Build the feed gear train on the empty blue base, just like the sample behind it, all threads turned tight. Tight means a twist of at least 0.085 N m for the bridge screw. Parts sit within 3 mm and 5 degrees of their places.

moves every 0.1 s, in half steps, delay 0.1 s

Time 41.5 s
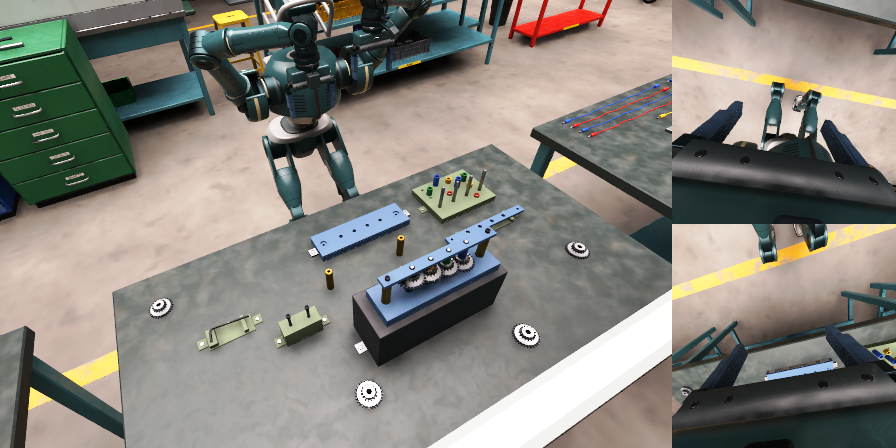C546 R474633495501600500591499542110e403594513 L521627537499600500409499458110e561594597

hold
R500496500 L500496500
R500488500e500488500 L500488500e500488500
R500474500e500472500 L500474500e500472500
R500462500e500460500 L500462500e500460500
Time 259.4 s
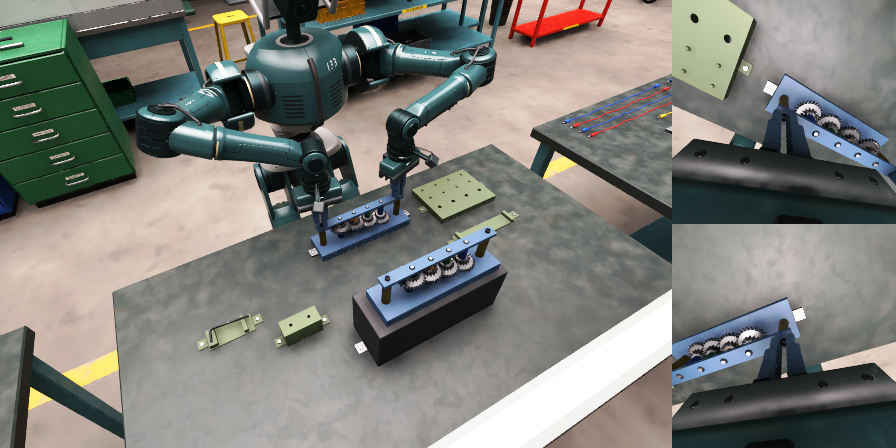C546 R480670414500600500401500488009e411590403 L532670440500600500417500445009e587607491

R498498499500616500500 L500498500502616501500
R498498499500616500500 L500500500503616499500
R498498499499616502500e509480505 L500500500501616498500
R498498499499608502510 L500500500500610500510
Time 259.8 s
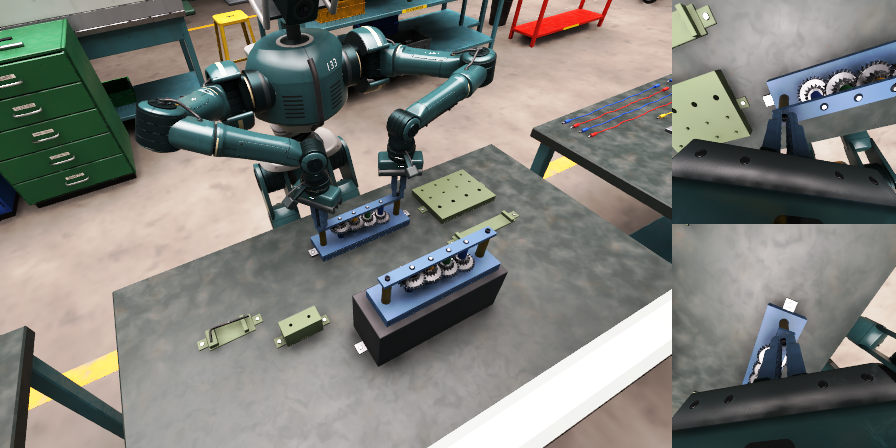C546 R480670413501600500424500565009e412586404 L532670440500600500403500524009e587607491

R500498500500570500507 L502500501500570500507
R499500502500528500500 L500500500500526500500
hold
R500500500500492500500 L500498500500494500500
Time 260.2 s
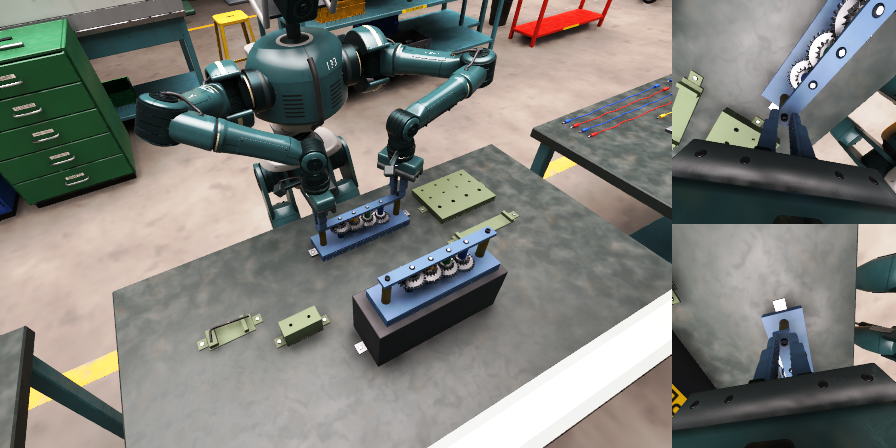C546 R480670414500600500457500590016e412585405 L532670440500600500421500562016e587607491

R500500500500452500500 L500498500500454500500
R500500500500412500500 L500500500500412500500e500496500
R500500500502390501500 L500502500498390499500
R500500500502386501500 L500500500498386499500
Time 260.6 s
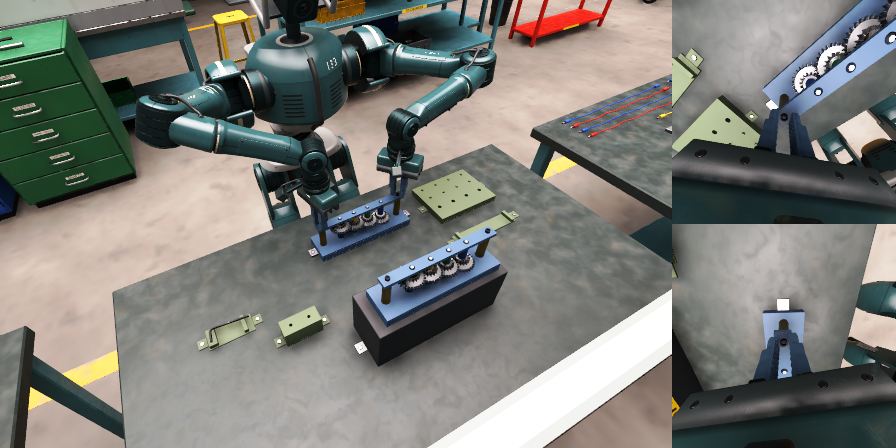C546 R480670414500600500424500565016e411587404 L533670440500600500403500524016e587607491

R500500500500386500500e497510497 L500500500498386499500e497494501
R500500500501386498500 L500500500498386499500
R502500501501386498500 L500500500498386499500
R500500500502386501500 L500500500500386500500
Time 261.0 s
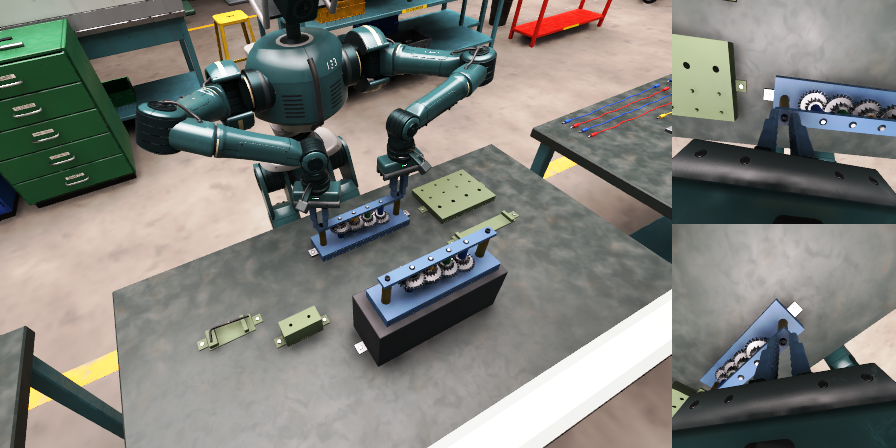C546 R480670414500600500401500487016e410590403 L533670440500600499417500445016e587606491

R500500500500386500500e499508497 L500500500498386499500e497494501
R500500500500394500500 L500500500498394499500
R500500500500430500500 L500500500498432499500
L500500500500474500500
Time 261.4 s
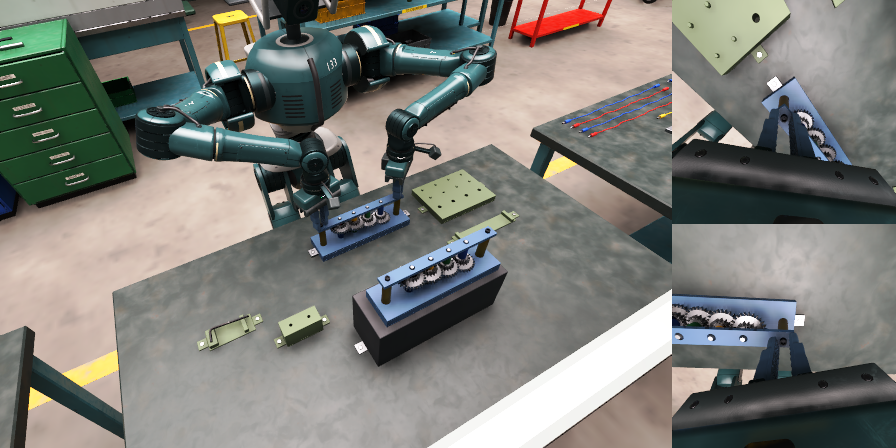C546 R480670414500600500438500421016e410592403 L533670440501600500479500402016e586606491

hold
hold
R500500500500500500484 L500500500500500500484
hold
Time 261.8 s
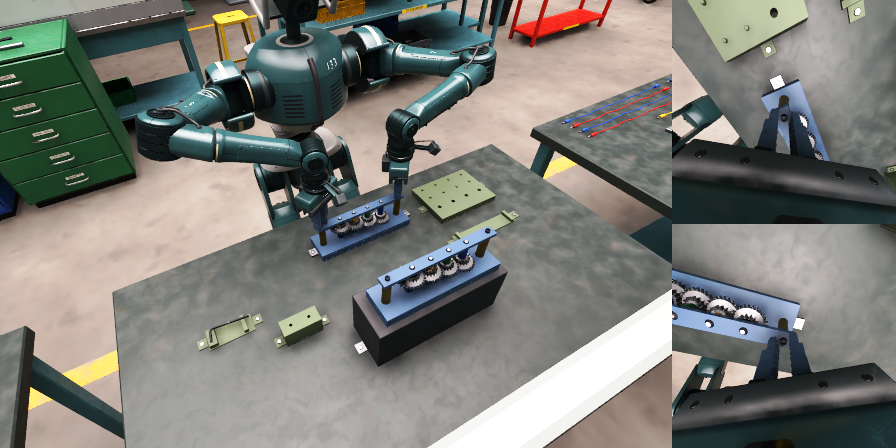C546 R480670413500600500442500419016e410592403 L533670440501600500484500401016e586606491

R500500500
hold
R500502500
R500506500 L500504500
R500508500500508500500 L500508500500508500500
R500510500500546500500 L500508500500546500500
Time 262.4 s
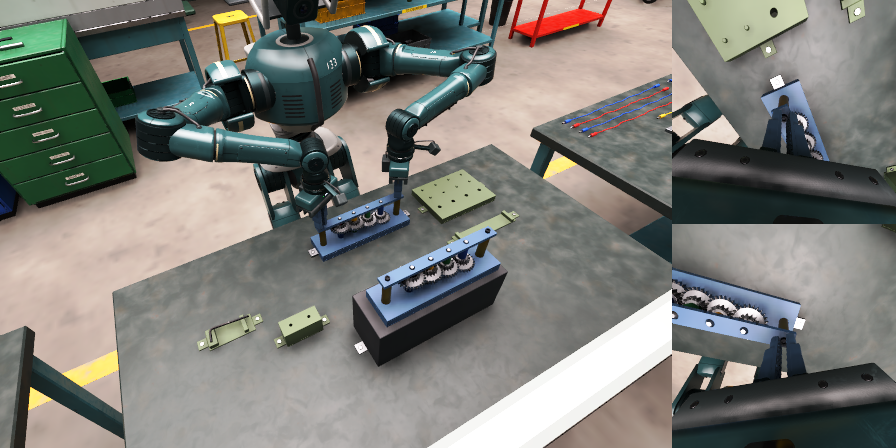C546 R480670414500600500442500419009e410592403 L532670440501600500484500401008e586606491

R498510499500588500500e506494502 L500508500502588501500
R498508499500610500500e505488504 L500508500504610501500
R498508499500616500500e505488504 L500508500504616501500
R498508499499618502500 L500508500502618501500
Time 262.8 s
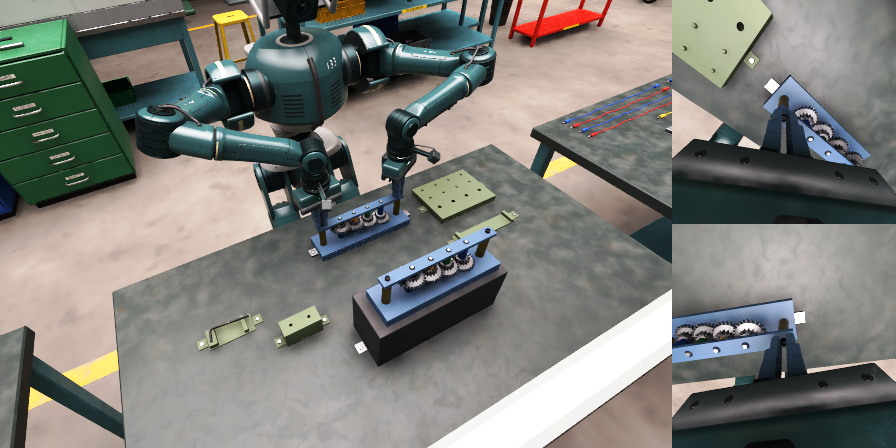C546 R480670414501600500406501467009e410590403 L532670440500600499430500429009e587607491

R499508497499618502500 L500508500502618501500
R499508497499618502500 L499508502503618499500e499500497
R499508497499610502500 L499508502503610499500
R497508497499572502500 L499508502503572499500
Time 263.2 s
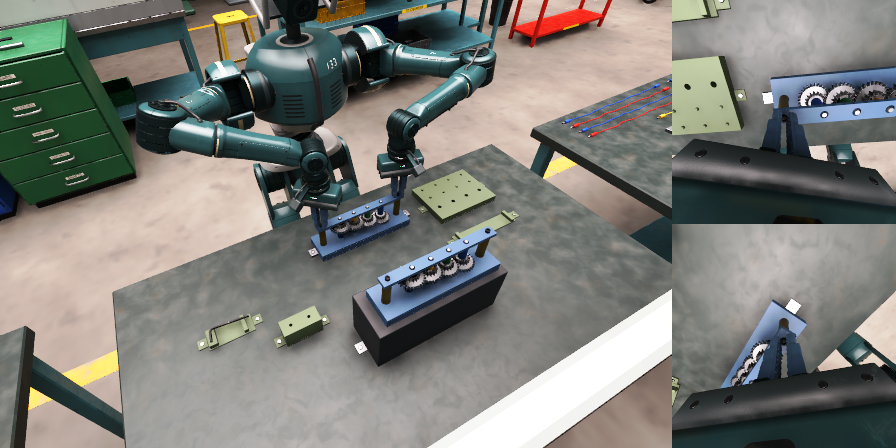C546 R480670414501600500412501548009e411588404 L532670440500600499400500504009e587607491

hold
hold
hold
hold
R496508499499548502500e508492502 L500508500502548501500
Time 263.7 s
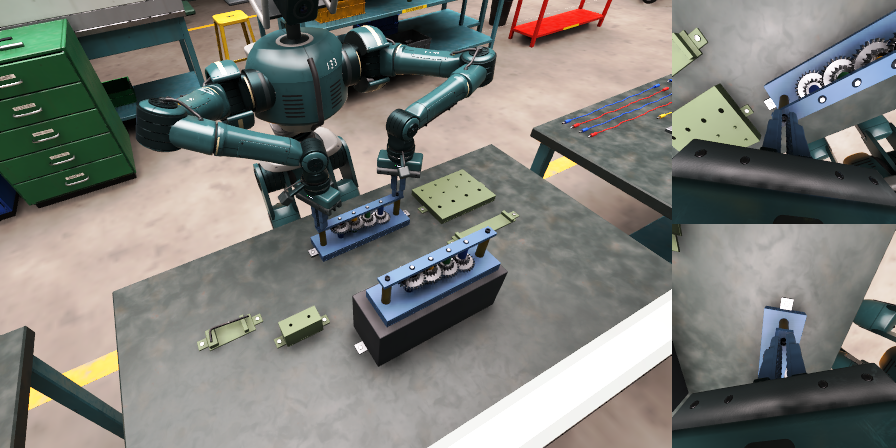C546 R480670414501600500424500565008e411588404 L532670440500600499403500524008e587607491

R496506499499586502500e507486504 L500506500502588501500
R496498499499568502500 L501498503503570499500
R498490499499530502500 L501490503
R498488499 L501488503
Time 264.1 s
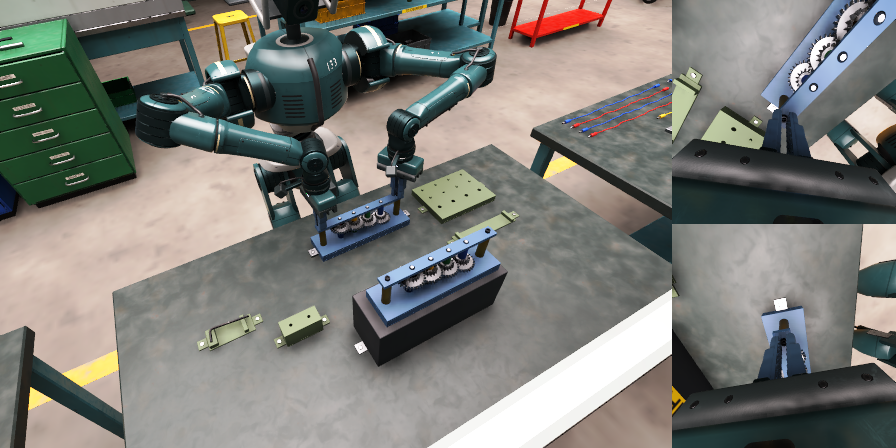C546 R480670414500600500456500590009e412586405 L532670440499600500421500561009e587607491

R498488499500502500500
hold
hold
hold
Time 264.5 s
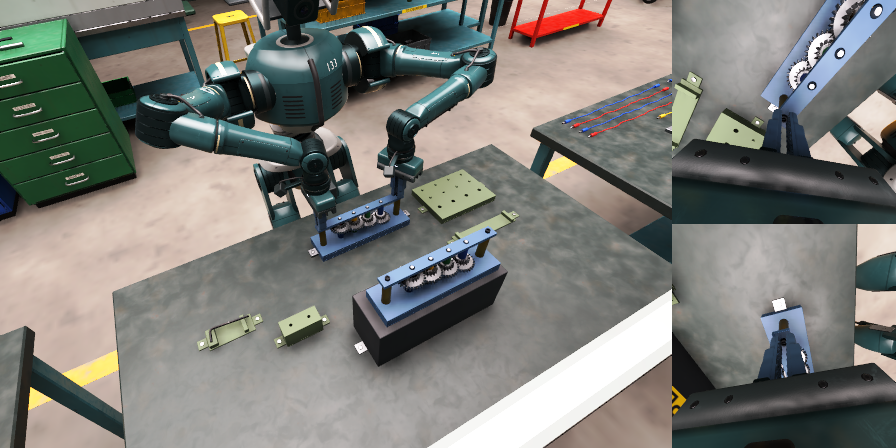C546 R480670414500600501457499590009e412586405 L532670440500600500421500562008e587607491

R498488499497500501515 L501488503500502500515
hold
hold
hold
R501488498 L501488498
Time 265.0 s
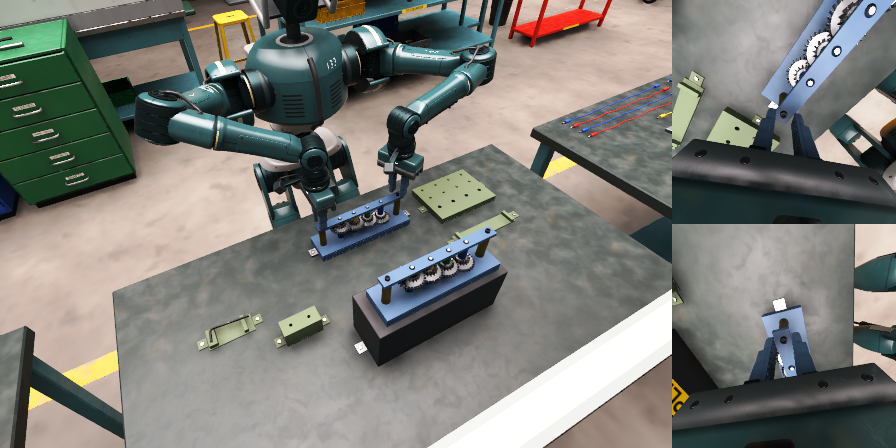C546 R480669414500600500457500590024e412585405 L532669440499600500422500562023e587606492

R500462500 L501462498
R492436506 L501436511
R474420515 L503420530
R450424530 L505424556
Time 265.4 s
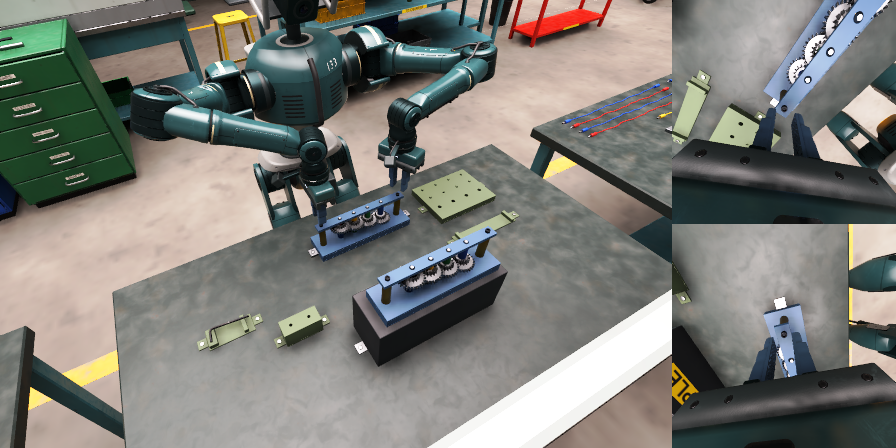C546 R478659414500600500457500590024e407580407 L533659442499600500422500562023e588601494

R428444542502502501500 L507444582e522470562
R414460550 L509462597
R412466552 L509468602
R422472546e415506536 L509472591
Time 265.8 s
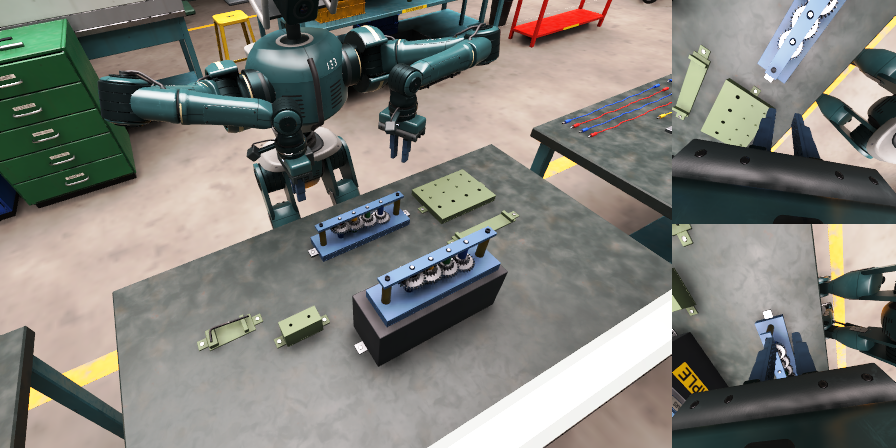C546 R465649422500600500458500591024e393578412 L534649456500600500422500563023e591597505

R438480537e435508532 L508478572
R459488524 L506488546
L502496520
L501500504
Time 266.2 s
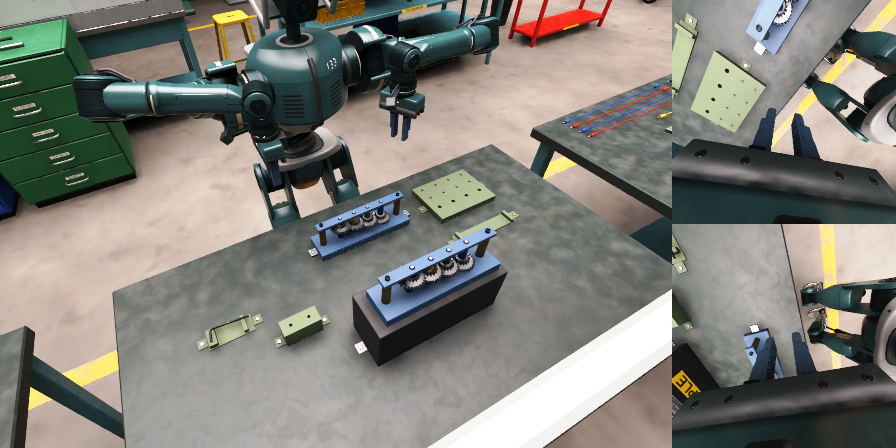C546 R452644430500600500458500591024e378580419 L535644472500600500422500563023e595597518

R500500500
hold
R500500500
hold
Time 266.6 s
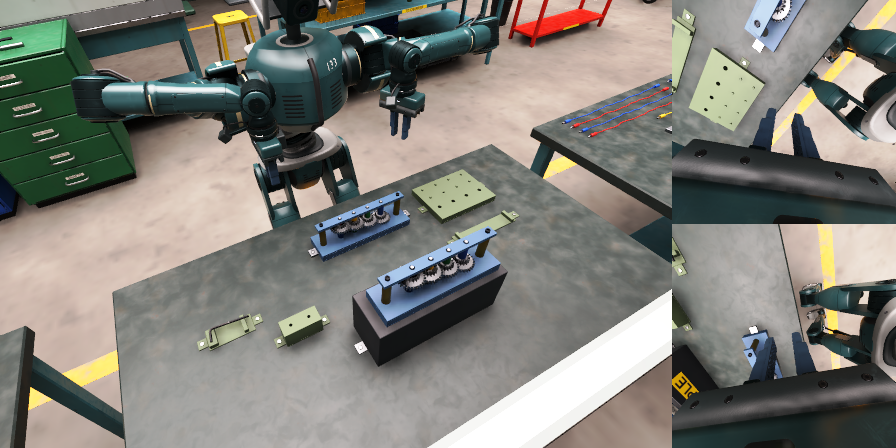C546 R451644430500600500458500591024e379580419 L536644472500600500422500563023e595597518

hold
hold
hold
hold
